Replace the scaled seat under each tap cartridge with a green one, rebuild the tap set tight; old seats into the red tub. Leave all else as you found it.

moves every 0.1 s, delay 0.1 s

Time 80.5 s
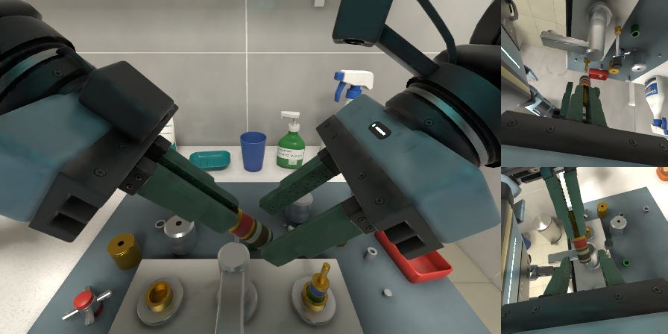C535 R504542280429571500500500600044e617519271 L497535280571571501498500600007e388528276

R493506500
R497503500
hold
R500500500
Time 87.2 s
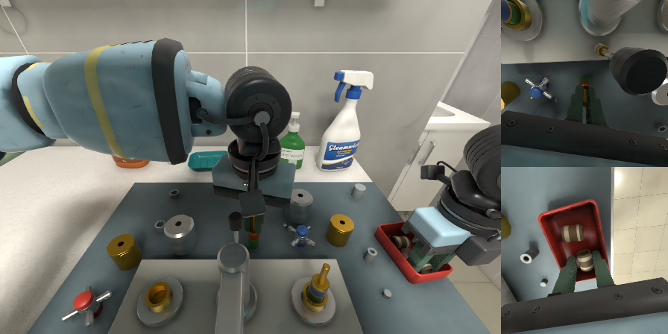C535 R573587296500600500599500513027e636533253 L503572308500600500404500528007e427516289

R498480500500498500500 L496472497500516500500
R497481502500493500500e495488503 L493471495500518500500
R496487503500487500500 L489472492500518500500
R496491503500483500500 L486474488500518500500
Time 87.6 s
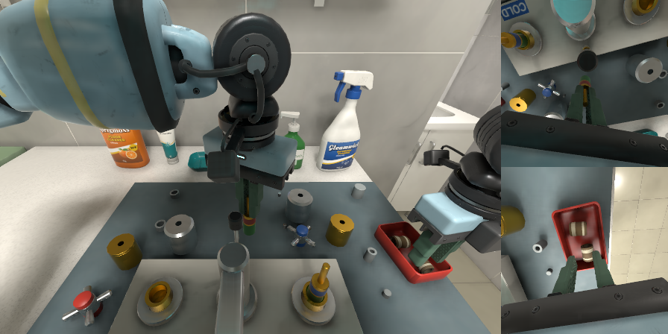C535 R571579297500600500597500523027e635530254 L500560306500600500414500552007e424512287

R495494502500482500527 L483478486500518500500
R495495502500482500500 L480482484500518501500
R495495503500482500500 L478486482500519501500
R494495503500482500500 L477491481500519500500
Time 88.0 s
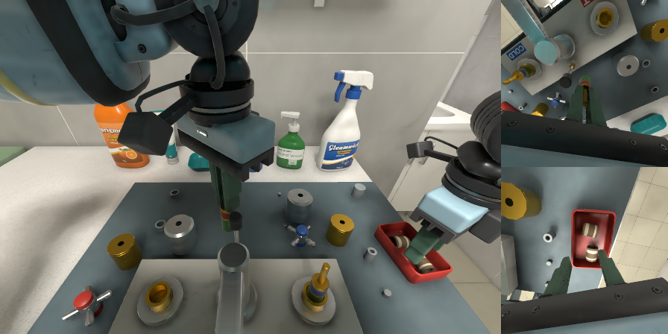C535 R569577298500600500587500549054e633529256 L491551299500600500432500574007e416510284

R493495503500482500500 L476495480500518500500
R493496504500481499500 L476499480500518500500
R494496504500481499500 L476502480499518500500e476505492
R493496504500482500500 L476506481499518501500
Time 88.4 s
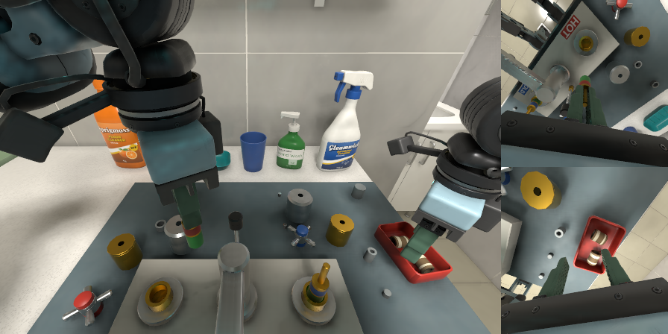C535 R567575300500600500569500572054e631528260 L481551290500600500456500590007e405512280

R493497504500482500500e495497506 L477509481500518501500
R493498504500482500500e494495506 L481512484500518500500
R493497504500482500500 L485514488500518500500
R493498504500482500500 L490513493500518500500
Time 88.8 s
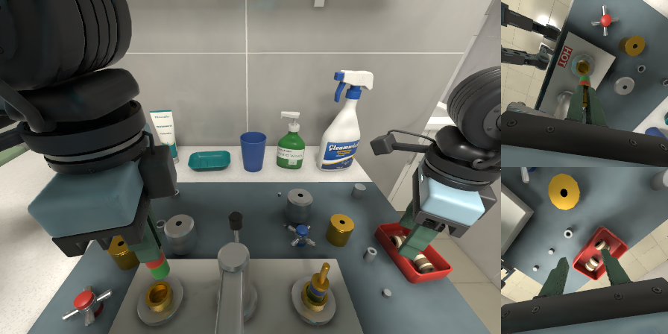C535 R563573302500600500547500588054e629527262 L472556283500600500482500598007e396517278

R493499504500482500500 L495511496499517500500
R493498504500482500500 L499506498499510500500
R493498504500482500500 L500502500
R492499504500482500500
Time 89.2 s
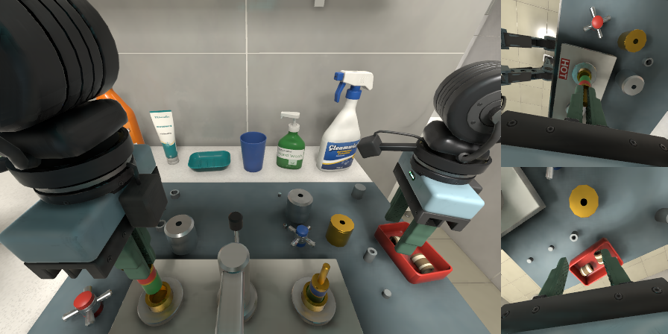C535 R560573303500600500520500598054e626527266 L471559281500600500499500600007e394521278

R492499504500482500500
R493499504500481500500
R493499504500481500500e494496505
R493499504500482500500e493497506
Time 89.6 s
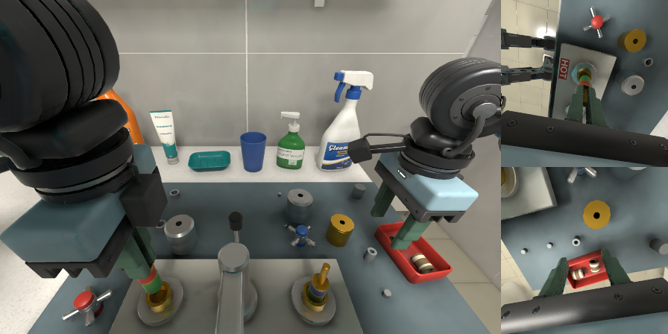C535 R557572305500600500492500600054e623527268 L471559282500600500498501600007e394521278

R492499505500482500500e494501507
R492500505500482500500e494502507
R492500504500482500500e494500506
R492499504500482500500
